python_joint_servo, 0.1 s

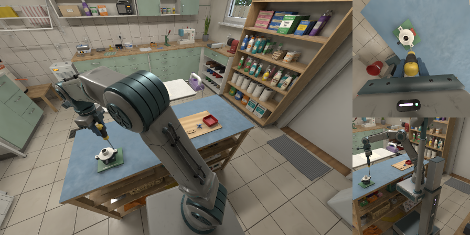R joints -45 26 -4 84 2 72 154, 460 362 267, -1 -1 -100, 91 -40 -1, 31. Torso joints 553. Base. Head -18 44. Camera 2 125 708, 68 -22 -70, -30 -95 0
arm.servo_j([-0.784, 0.447, -0.070, 1.458, 0.034, 1.248, 2.696])
arm.gripper.move(0.031)
torso.move(0.553)
base.move(0.000, 0.000, 0.000)
head.move(-0.308, 0.770)

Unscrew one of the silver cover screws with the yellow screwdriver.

arm.servo_j([-0.781, 0.458, -0.071, 1.471, 0.035, 1.226, 2.691])
arm.gripper.move(0.021)
